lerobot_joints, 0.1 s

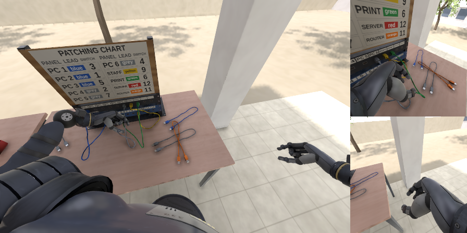R joints -12 41 25 118 73 -69 25, 449 -336 992, 9 64 -77, 99 -14 0, 17, tips 15 25 124, 15 69 126, 6 43 74, -10 40 66, -22 39 60. L joints -38 50 38 114 101 -60 2, 366 373 975, -1 -68 -73, -100 1 0, 17, tips 15 -24 124, 15 -70 125, 6 -43 74, -10 -40 66, -21 -39 59. Torso joints 754. Base. Head 18 50. Camera 123 24 1462, 61 20 -76, 31 -95 0
{"right_j1.pos": -11.7, "right_j2.pos": 41.3, "right_j3.pos": 25.0, "right_j4.pos": 117.6, "right_j5.pos": 73.3, "right_j6.pos": -68.9, "right_j7.pos": 24.7, "right_grip.pos": 17, "right_thumb_x.pos": 14.9, "right_thumb_y.pos": 24.6, "right_thumb_z.pos": 124.3, "right_index_x.pos": 15.4, "right_index_y.pos": 68.8, "right_index_z.pos": 125.7, "right_middle_x.pos": 6.3, "right_middle_y.pos": 43.5, "right_middle_z.pos": 74.3, "right_ring_x.pos": -9.9, "right_ring_y.pos": 40.4, "right_ring_z.pos": 66.1, "right_little_x.pos": -21.6, "right_little_y.pos": 39.3, "right_little_z.pos": 59.8, "left_j1.pos": -38.5, "left_j2.pos": 49.7, "left_j3.pos": 38.5, "left_j4.pos": 114.5, "left_j5.pos": 101.4, "left_j6.pos": -59.8, "left_j7.pos": 2.1, "left_grip.pos": 18, "left_thumb_x.pos": 15.0, "left_thumb_y.pos": -24.1, "left_thumb_z.pos": 124.3, "left_index_x.pos": 15.0, "left_index_y.pos": -69.6, "left_index_z.pos": 125.0, "left_middle_x.pos": 6.5, "left_middle_y.pos": -43.1, "left_middle_z.pos": 73.9, "left_ring_x.pos": -9.8, "left_ring_y.pos": -39.9, "left_ring_z.pos": 66.1, "left_little_x.pos": -21.0, "left_little_y.pos": -38.7, "left_little_z.pos": 59.3, "t1.pos": 754.3, "forward.pos": 0.0, "left.pos": 0.0, "turn_left.pos": 0.0, "pan.pos": 18.2, "tilt.pos": 49.8}

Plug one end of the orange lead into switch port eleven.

{"right_j1.pos": -11.7, "right_j2.pos": 41.3, "right_j3.pos": 25.0, "right_j4.pos": 117.6, "right_j5.pos": 73.4, "right_j6.pos": -68.9, "right_j7.pos": 24.7, "right_grip.pos": 17, "right_thumb_x.pos": 14.7, "right_thumb_y.pos": 24.5, "right_thumb_z.pos": 124.3, "right_index_x.pos": 15.3, "right_index_y.pos": 69.2, "right_index_z.pos": 125.7, "right_middle_x.pos": 6.2, "right_middle_y.pos": 43.5, "right_middle_z.pos": 74.3, "right_ring_x.pos": -9.9, "right_ring_y.pos": 40.4, "right_ring_z.pos": 66.1, "right_little_x.pos": -21.4, "right_little_y.pos": 39.3, "right_little_z.pos": 59.9, "left_j1.pos": -33.4, "left_j2.pos": 53.4, "left_j3.pos": 31.9, "left_j4.pos": 112.1, "left_j5.pos": 104.9, "left_j6.pos": -62.6, "left_j7.pos": -3.5, "left_grip.pos": 18, "left_thumb_x.pos": 14.9, "left_thumb_y.pos": -24.1, "left_thumb_z.pos": 124.2, "left_index_x.pos": 15.0, "left_index_y.pos": -69.6, "left_index_z.pos": 125.0, "left_middle_x.pos": 6.4, "left_middle_y.pos": -43.0, "left_middle_z.pos": 74.0, "left_ring_x.pos": -9.9, "left_ring_y.pos": -40.1, "left_ring_z.pos": 65.3, "left_little_x.pos": -20.7, "left_little_y.pos": -38.6, "left_little_z.pos": 59.2, "t1.pos": 754.3, "forward.pos": 0.0, "left.pos": 0.0, "turn_left.pos": 0.0, "pan.pos": 18.2, "tilt.pos": 49.8}
